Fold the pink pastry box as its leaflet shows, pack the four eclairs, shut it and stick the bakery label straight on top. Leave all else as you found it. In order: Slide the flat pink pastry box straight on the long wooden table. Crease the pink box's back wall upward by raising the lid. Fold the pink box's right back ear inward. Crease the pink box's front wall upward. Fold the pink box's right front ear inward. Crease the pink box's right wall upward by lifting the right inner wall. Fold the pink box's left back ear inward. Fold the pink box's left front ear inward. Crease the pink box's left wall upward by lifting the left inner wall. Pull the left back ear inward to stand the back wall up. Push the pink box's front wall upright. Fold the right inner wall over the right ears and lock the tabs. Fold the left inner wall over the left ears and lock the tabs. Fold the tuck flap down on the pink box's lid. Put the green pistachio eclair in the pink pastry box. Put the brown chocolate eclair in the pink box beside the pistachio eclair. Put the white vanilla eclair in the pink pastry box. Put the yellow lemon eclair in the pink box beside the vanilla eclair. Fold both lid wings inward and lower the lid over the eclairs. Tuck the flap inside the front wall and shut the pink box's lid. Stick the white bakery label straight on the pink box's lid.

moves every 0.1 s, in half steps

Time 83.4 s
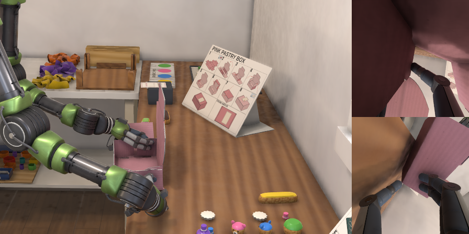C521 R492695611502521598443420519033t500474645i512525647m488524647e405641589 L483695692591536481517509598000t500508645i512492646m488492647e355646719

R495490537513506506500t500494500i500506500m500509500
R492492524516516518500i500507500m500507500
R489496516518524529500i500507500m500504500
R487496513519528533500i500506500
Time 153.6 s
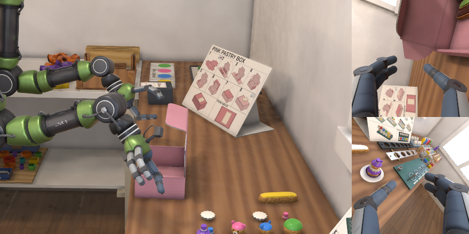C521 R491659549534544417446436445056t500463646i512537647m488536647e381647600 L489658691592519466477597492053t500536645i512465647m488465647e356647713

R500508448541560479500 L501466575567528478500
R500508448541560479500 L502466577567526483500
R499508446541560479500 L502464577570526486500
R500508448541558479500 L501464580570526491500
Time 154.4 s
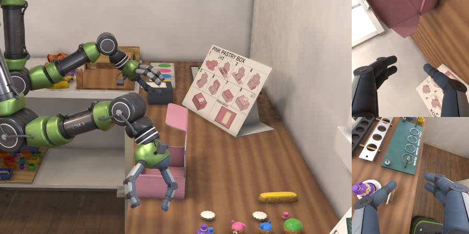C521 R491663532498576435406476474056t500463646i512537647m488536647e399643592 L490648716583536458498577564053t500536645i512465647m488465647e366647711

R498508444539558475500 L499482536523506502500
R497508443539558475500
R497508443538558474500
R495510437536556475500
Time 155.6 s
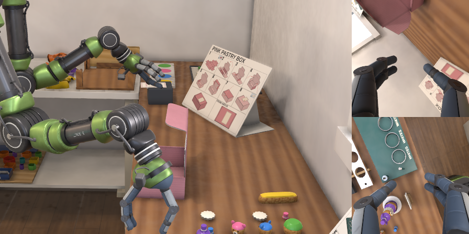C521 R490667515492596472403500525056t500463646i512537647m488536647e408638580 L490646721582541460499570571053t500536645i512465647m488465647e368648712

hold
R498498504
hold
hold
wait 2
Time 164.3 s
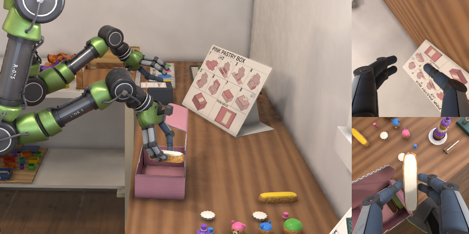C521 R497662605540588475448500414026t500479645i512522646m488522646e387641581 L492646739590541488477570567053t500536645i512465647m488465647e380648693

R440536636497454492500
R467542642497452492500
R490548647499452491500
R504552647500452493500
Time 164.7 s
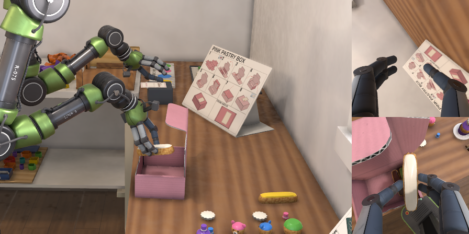C521 R490668626549586485471499404026t500479645i512522646m488522646e390640568 L492645739590541488477570567053t500536645i512465647m488465647e380648693

R511554647500454493500
R513554646500456493500
R513550639500460493500
R508536602501472494500
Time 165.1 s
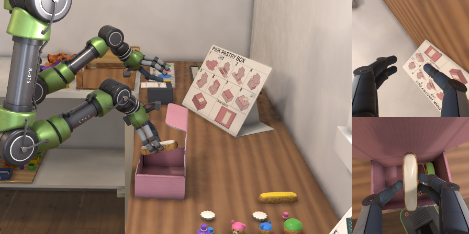C521 R492677650555584496495499400026t500479645i512522646m488521646e402644572 L492646739590541488477570567053t500536645i512465647m488465647e380648693

R503522557
hold
R499502506503496501500
hold
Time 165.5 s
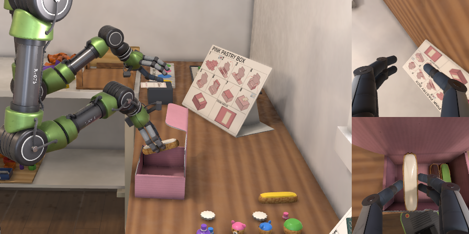C521 R493679657556583501502499400026t500479645i512522646m488521646e406645575 L492646740590541488477570567053t500536645i512465647m488465647e380648693

hold
hold
hold
hold
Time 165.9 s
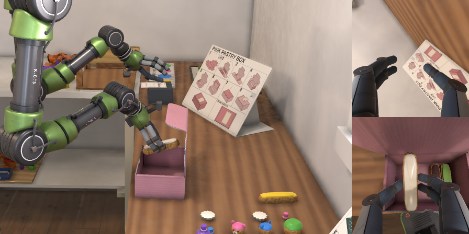C521 R493679657556583502503500400026t500479645i512522646m488521646e406645575 L492646740590541488477570567053t500536645i512465647m488465647e380648693

hold
R498500497
hold
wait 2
R503510498499500503500
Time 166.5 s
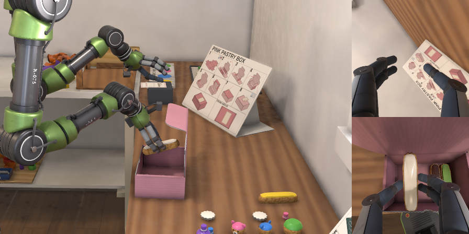C521 R493680657556583502503500400026t500479645i512522646m488521646e405645575 L492646739590541488477570567053t500536645i512465647m488465647e380648693

R508520497499500506500
R509530496500500507500
R511538495499500510500
R512554497500500522500
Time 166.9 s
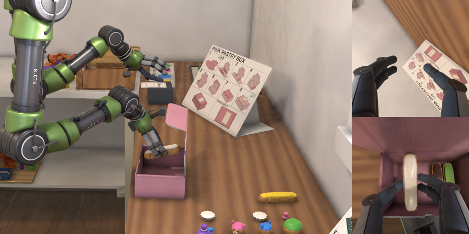C521 R495685656552585501503500400026t500479645i512522646m488521646e406646576 L492646739590541488477570567053t500536645i512465647m488465647e380648693

R515570498500500533500
R513580499500500540500
R512576500499500539500
R504562500499500529500
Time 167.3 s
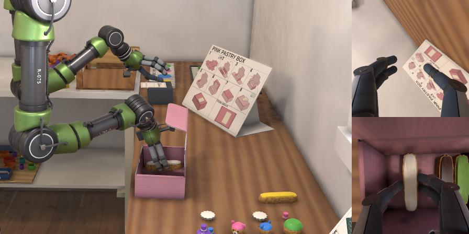C521 R497697656533594501503500400026t500479645i512522646m488521646e411647583 L492646740590541488477570567053t500536645i512465647m488465647e380648693

R502544499t500503499i500497499
R498526497t500501500i500499500m500499500
Rt500499500i500501500m500501500
Rt500498500i500502500m500502500
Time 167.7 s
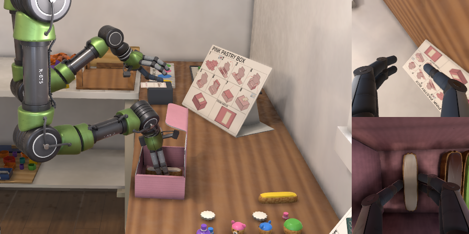C521 R497702656529596501503500400028t500478645i512523647m488522646e413647585 L492645739590541488477570567053t500536645i512465647m488465647e380648693

Rt500497500i500503500m500504500
Rt500497500i500503500
hold
Rt500498500i500501500
R497498499502500499500
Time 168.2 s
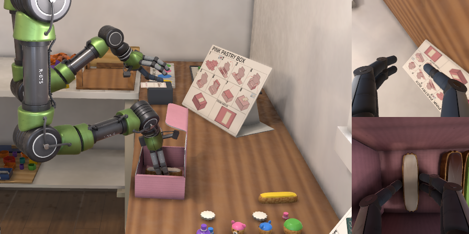C521 R497702656529596501503500400034t500474645i512526647m488526646e413647585 L492646740590541488477570567053t500536645i512465647m488465647e380648693

R497492499515500498500t500499500
R496488498530498495500t500498500i500501500m500502500
R494488494543498496500
R496488493549496499500t500503500i500496500m500496500
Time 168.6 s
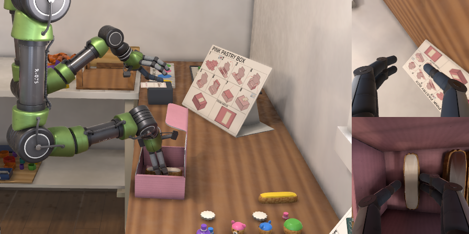C521 R496701656530594516504515401037t500472645i512527647m488527647e409647583 L492646740590541488477570567053t500536645i512465647m488465647e380648693

R496492486551496505500t500504499i500497499m500497499
R499494484551494510500t500502500i500497500m500497500
R501494494551494513500t500503500i500498500m500498500
R505494511548494512500t500499501i500500501m500500501
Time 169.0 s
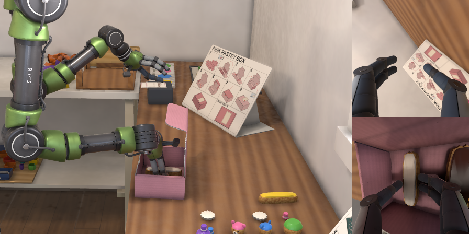C521 R496700656525587542505542410030t500476645i512524646m488524646e404646583 L492646739590541488477570567053t500536645i512465647m488465647e380648693

R503494527534494509500
R503496534t500499500
R499496536
R498496534503500501500
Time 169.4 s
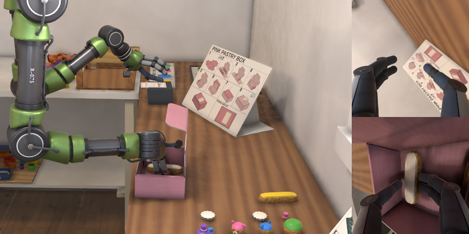C521 R497699661521583552506552415032t500475646i512524647m488524647e407647585 L492646739590541488477570567053t500536645i512465647m488465647e380648693

R499490520
R499484506
R500486496
hold
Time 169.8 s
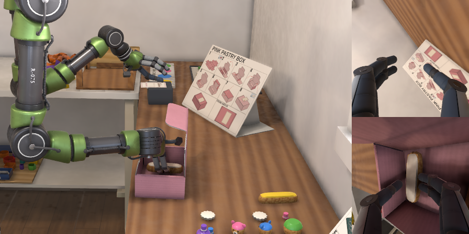C521 R497697662521582553505553415031t500475645i512524647m488524647e407647585 L492646739590541488477570567053t500536645i512465647m488465647e380648693

R498496497
hold
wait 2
R494492499489500490500
R491484496475502480500
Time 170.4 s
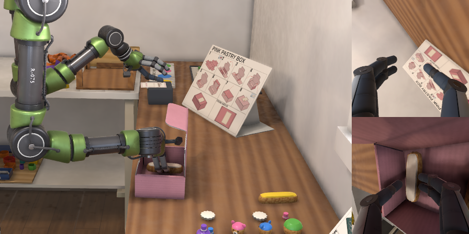C521 R497697662522583552506552415031t500475645i512524647m488524647e407647585 L492646739590541488477570567053t500536645i512465647m488465647e380648693

R490476495467502471500
R485468488464504466500t500496500i500503500m500504500
R472444463471508462500t500489500i500511500m500511500
R455416434477510460500t500489500
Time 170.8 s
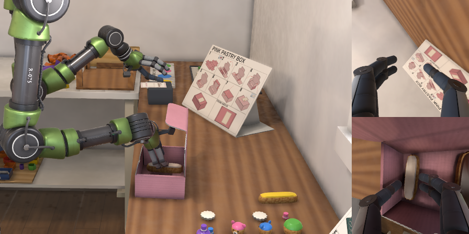C521 R495693660537586536511534407038t500472646i512527647m488527647e402645580 L492646740590541488477570567053t500536645i512465647m488465647e380648693

R450398404481512474500
R454392384482516495500
R468394376478518521500
R480400368475522542500
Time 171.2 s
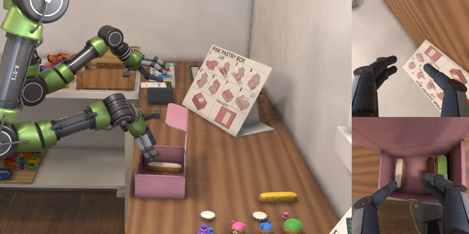C521 R488676644546586524507523403053t500464645i512535647m488535647e388641573 L492645739590541488477570567053t500536645i512465647m488465647e380648693

R494404364473520551500
R509410359475518549500
R534418360481510533500
R562428363491500515500
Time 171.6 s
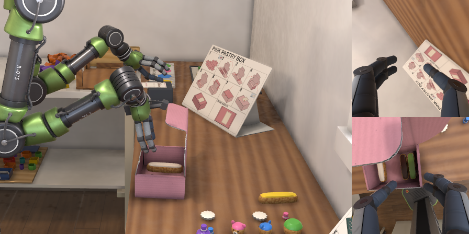C521 R488662622525596509493511401054t500464645i512535647m488535647e395644586 L492646740590541488477570567053t500536645i512465647m488465647e380648693

R589442372505490497500
R613454383514482484500
R632468399519480478500
R643480416518480476500
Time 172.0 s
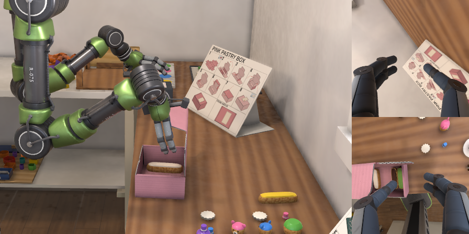C521 R504654604528595515500516401054t500464645i512535647m488535647e415647591 L492646739590541488477570567053t500536645i512465647m488465647e380648693

R652498445510484482500
R655516475501490487500
R654536511495494492500
R649552535491496494500
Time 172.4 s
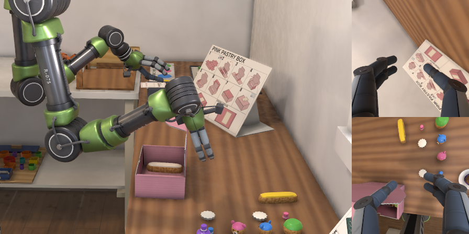C521 R529656597534592521509519402054t500464645i512535647m488535647e436646586 L492645739590541488477570567053t500536645i512465647m488465647e380648693

R644562555490496495500
R641568561488498496500
R641570564487498499500
R641570564486498497500
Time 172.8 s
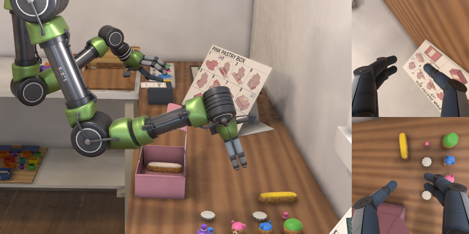C521 R552666605535592517511514402054t500464645i512535647m488535647e452641587 L492646739590541488477570567053t500536645i512465647m488465647e380648693

R639570565486498497500
R636572565485498498500
R627578561485500498500
R613582554483500499500
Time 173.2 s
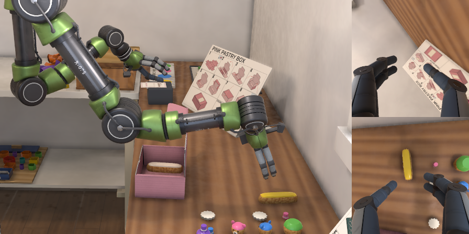C521 R575678615535593510512506401054t500464645i512535647m488535647e471632591 L492646739590541488477570567053t500536645i512465647m488465647e380648693

R577564539486500497500
R541538524
R513514509496500498500
hold
